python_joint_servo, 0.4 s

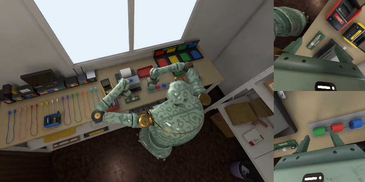R joints 107 12 -98 98 125 -100 117, 452 2 906, -2 0 -100, -3 -100 0, 68. L joints 130 72 -104 132 -113 116 -41, 373 300 995, -1 0 -100, 88 47 -1, 110. Torso joints 249. Base. Camera -105 388 2043, 42 -17 -89, -32 -95 3
right.servo_j([1.860, 0.217, -1.707, 1.715, 2.187, -1.739, 2.050])
right.gripper.move(0.068)
left.servo_j([2.263, 1.263, -1.821, 2.303, -1.979, 2.017, -0.716])
left.gripper.move(0.110)
torso.move(0.249)
base.move(0.000, 0.000, 0.000)

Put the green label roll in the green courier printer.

right.servo_j([1.842, 0.217, -1.713, 1.731, 2.160, -1.723, 2.053])
left.servo_j([2.263, 1.262, -1.821, 2.303, -1.979, 2.016, -0.718])
